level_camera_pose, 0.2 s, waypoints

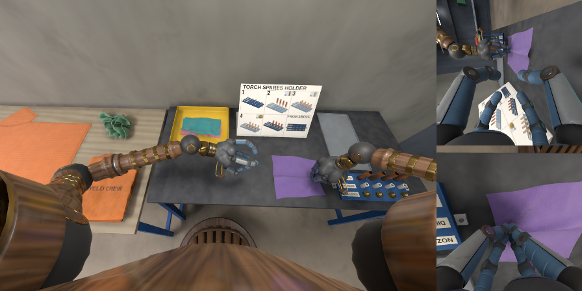R 501 826 298, -11 99 1, -66 -8 75, 2, tips 0 -10 181, 8 0 183, -5 12 183, -13 2 180. L 147 683 335, 91 41 -3, -31 65 -70, 55, tips 0 37 179, 37 0 179, 0 -37 179, -37 0 179. Base. Camera 848, 0 86 51, 100 0 0
R625706325489599501434492575002t500500500i500500500m500500500r500500500 L537671334591541497469565430055t500500500i500500500m500500500r500500500 B500500500

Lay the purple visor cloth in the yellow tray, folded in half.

R625707324489599501434492575000t500533476i449501461m505449460r544497465 L538671334591542497468564430055i500500501
